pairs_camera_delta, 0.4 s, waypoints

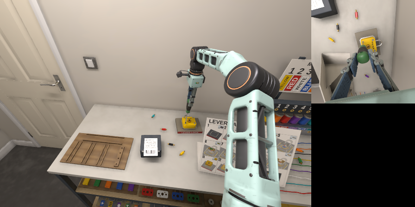R 203 -15 833, 0 77 64, -5 -64 77, 31. Base. Camera 774, 0 -77 -63

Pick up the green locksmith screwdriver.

position x=-1 y=+1 z=+2 rotation rx=-0.2 ry=+33.6 rz=+28.4 grip=-30 | base forward=+0 left=+0 turn_left=+0.0
